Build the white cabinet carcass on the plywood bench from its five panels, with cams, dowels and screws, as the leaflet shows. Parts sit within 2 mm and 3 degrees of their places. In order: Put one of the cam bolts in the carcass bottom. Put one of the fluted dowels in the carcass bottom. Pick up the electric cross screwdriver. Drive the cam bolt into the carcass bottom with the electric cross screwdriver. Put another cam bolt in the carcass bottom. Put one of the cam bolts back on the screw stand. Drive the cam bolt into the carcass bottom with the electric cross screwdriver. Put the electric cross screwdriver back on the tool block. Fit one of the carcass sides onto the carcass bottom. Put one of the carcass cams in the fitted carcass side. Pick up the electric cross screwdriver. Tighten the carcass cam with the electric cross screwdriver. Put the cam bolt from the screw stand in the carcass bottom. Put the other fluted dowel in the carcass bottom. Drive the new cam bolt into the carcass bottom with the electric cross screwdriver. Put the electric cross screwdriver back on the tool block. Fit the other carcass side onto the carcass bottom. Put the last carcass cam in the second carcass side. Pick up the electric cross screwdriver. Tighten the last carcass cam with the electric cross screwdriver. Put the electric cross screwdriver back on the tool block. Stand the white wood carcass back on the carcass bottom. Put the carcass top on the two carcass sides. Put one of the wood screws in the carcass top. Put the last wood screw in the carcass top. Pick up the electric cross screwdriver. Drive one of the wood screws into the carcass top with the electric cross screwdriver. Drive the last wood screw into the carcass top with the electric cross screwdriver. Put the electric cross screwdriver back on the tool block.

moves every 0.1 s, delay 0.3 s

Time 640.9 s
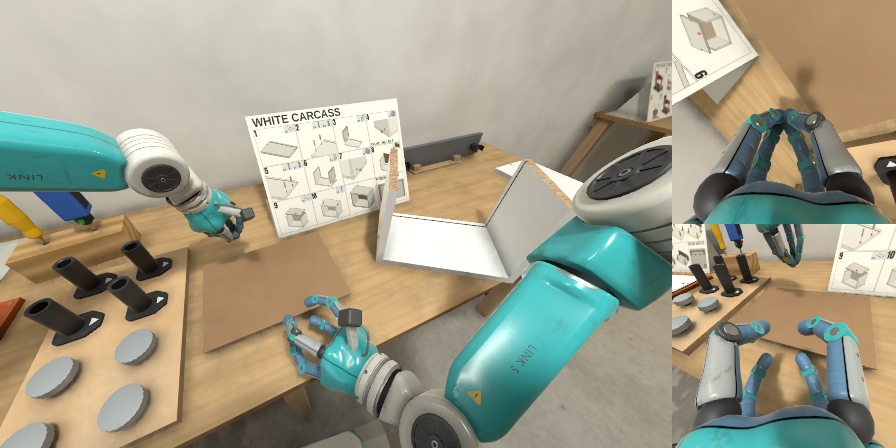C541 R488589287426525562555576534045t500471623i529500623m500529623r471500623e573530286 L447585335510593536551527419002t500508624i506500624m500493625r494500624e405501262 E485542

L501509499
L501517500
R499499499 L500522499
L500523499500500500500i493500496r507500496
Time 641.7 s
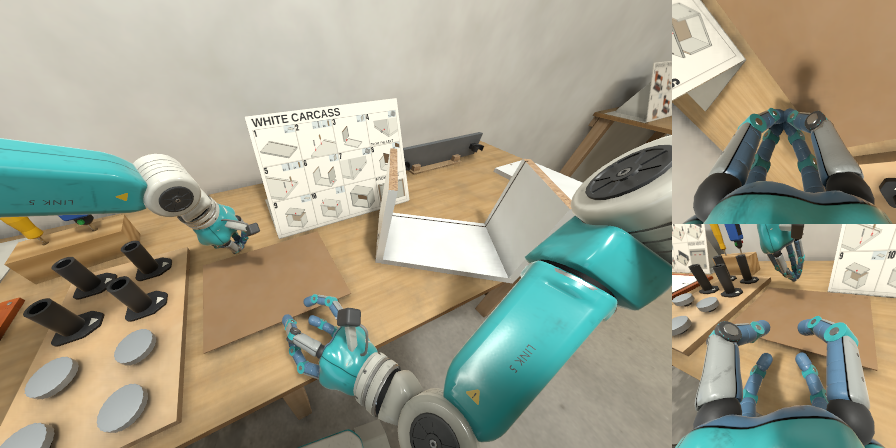C541 R488589287426525562555576534045t500471623i529500623m500529623r471500623e573530286 L447594334510593536552526418002t500508624i506500624m500493625r494500624e410507261 E485542

L500504499
L500505499
L500506499t500480485i471500475m500531474r529500475
L500504499t500468469i459500449m500543448r542500449
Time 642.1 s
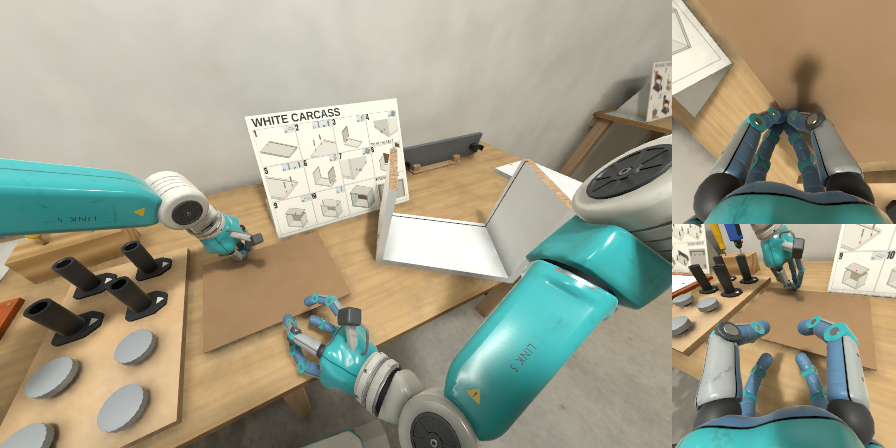C541 R488589288426525562555576534045t500471623i529500623m500529623r471500623e573530286 L447600335510593536552526418001t500507624i506500624m500493625r494500624e414510261 E485542

Lt500467465i458500442m500543441r542500442
R500499499 L499501499t500472473i462500455m500539454r538500455
Lt500478480i467500466m500534465r533500466
Lt500468464i459500439m500542438r541500439
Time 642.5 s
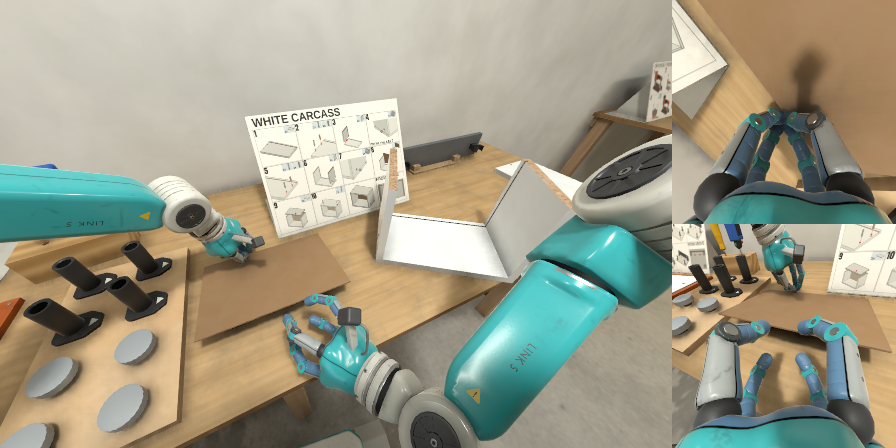C541 R488589288426525562555576534045t500471623i529500623m500529623r471500623e573530286 L447602335510593536552526419000t500505622i505500623m500494623r495500623e416512261 E485542

Lt500466463i458500436m500543435r542500436
L500502498t500466464r542500437
L500503498t500503502i500500501m500501500r500500501
Lt500501502
